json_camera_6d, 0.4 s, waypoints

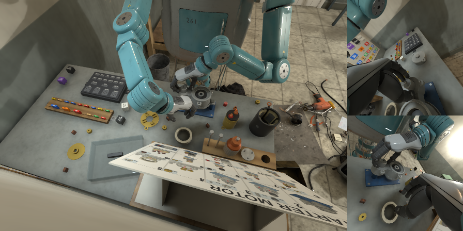R 24 4 624, 4 52 85, 92 -36 18, 35, tips 15 22 124, 21 72 125, 4 72 125. L 43 -114 712, 0 50 87, 100 -8 5, 36, tips 15 -21 124, 24 -72 126, 6 -72 125. Base. Camera 668, -4 -52 -85
{"right": {"position": [0.024, 0.004, 0.624], "rotation": [-0.402, -0.773, 0.491, 0.915, -0.360, 0.182], "gripper": 0.035, "thumb": [0.015, 0.022, 0.124], "index": [0.021, 0.072, 0.125], "middle": [0.004, 0.072, 0.125]}, "left": {"position": [0.043, -0.114, 0.712], "rotation": [-0.088, -0.863, 0.497, 0.996, -0.076, 0.046], "gripper": 0.036, "thumb": [0.015, -0.021, 0.124], "index": [0.024, -0.072, 0.126], "middle": [0.006, -0.072, 0.125]}, "base": [0.000, 0.000, 0.000]}

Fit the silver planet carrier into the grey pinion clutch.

{"right": {"position": [0.024, 0.004, 0.624], "rotation": [-0.402, -0.773, 0.491, 0.915, -0.360, 0.182], "gripper": 0.036, "thumb": [0.015, 0.021, 0.124], "index": [0.021, 0.072, 0.125], "middle": [0.004, 0.073, 0.126]}, "left": {"position": [0.067, -0.122, 0.654], "rotation": [-0.088, -0.858, 0.507, 0.996, -0.080, 0.038], "gripper": 0.030, "thumb": [0.015, -0.023, 0.124], "index": [0.024, -0.069, 0.125], "middle": [0.006, -0.070, 0.125]}, "base": [0.000, 0.000, 0.000]}
